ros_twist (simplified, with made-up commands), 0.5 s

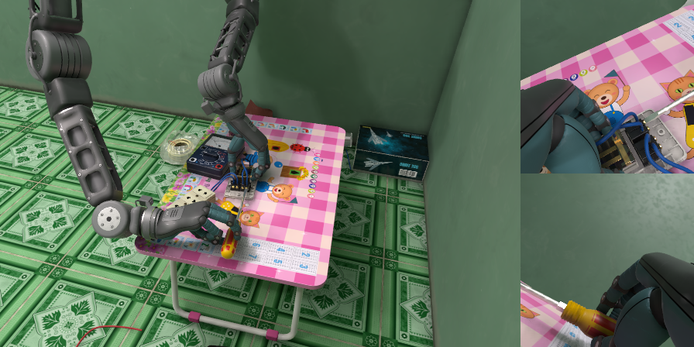R 508 -411 331, 73 32 -61, 57 23 79, 21, tips 15 29 124, 24 65 126, 5 65 126, -10 43 56. L 423 -203 321, -9 -25 -96, -95 -28 16, 35, tips 15 -22 124, 21 -71 125, 4 -71 125, -13 -70 121. Base. Camera 812 -887 924, -36 71 -61, 88 47 3

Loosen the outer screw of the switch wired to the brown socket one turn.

right_twist: {linear: {x: 0.000, y: -0.003, z: -0.010}, angular: {x: 0.00, y: 0.17, z: -0.02}}
right_gripper: {position: 0.007}
right_thumb: {thumb_x: 0.000, thumb_y: 0.000, thumb_z: 0.000}
right_index: {index_x: 0.000, index_y: 0.000, index_z: 0.000}
right_middle: {middle_x: 0.000, middle_y: 0.000, middle_z: 0.000}
right_ring: {ring_x: 0.000, ring_y: 0.000, ring_z: 0.000}
left_twist: {linear: {x: 0.000, y: 0.000, z: 0.000}, angular: {x: 0.00, y: 0.00, z: 0.00}}
left_gripper: {position: 0.020}
left_thumb: {thumb_x: 0.000, thumb_y: 0.000, thumb_z: 0.000}
left_index: {index_x: 0.000, index_y: 0.000, index_z: 0.000}
left_middle: {middle_x: 0.000, middle_y: 0.000, middle_z: 0.000}
left_ring: {ring_x: 0.000, ring_y: 0.000, ring_z: 0.000}
cmd_vel: {linear: {x: 0.000, y: 0.000}, angular: {z: 0.000}}
